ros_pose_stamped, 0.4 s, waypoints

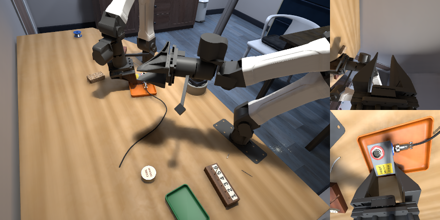R 210 -175 23, -16 5 -99, 40 92 -2, 44. L 328 73 236, 74 -67 -1, 19 20 96, 36. Camera 558 449 542, -47 -53 -70, -80 59 8
right_pose: {position: {x: 0.2105, y: -0.1754, z: 0.0229}, orientation: {x: -0.204, y: -0.975, z: -0.006, w: 0.085}}
right_gripper: {position: 0.0444}
left_pose: {position: {x: 0.3275, y: 0.0729, z: 0.2357}, orientation: {x: 0.602, y: 0.375, z: 0.195, w: 0.677}}
left_gripper: {position: 0.0360}

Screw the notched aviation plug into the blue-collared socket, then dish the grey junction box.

right_pose: {position: {x: 0.2101, y: -0.1754, z: 0.0213}, orientation: {x: -0.204, y: -0.975, z: -0.006, w: 0.085}}
right_gripper: {position: 0.0603}
left_pose: {position: {x: 0.3278, y: 0.0724, z: 0.2349}, orientation: {x: 0.603, y: 0.375, z: 0.195, w: 0.677}}
